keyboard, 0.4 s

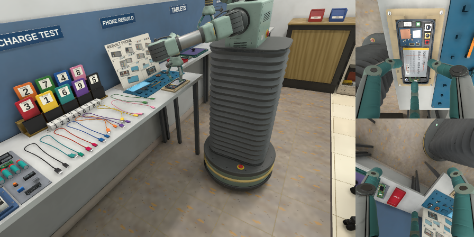R 216 229 1583, 0 100 0, -54 0 -84, 142, tips 0 -82 147, 71 41 147, -71 41 147. L -40 466 1220, 1 100 0, -100 1 6, 62, tips 0 39 147, 33 -19 146, -34 -20 147. Base. Camera 1310, -4 54 84, 100 8 0

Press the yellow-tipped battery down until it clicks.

L> d26 f3 s4 k1 l6
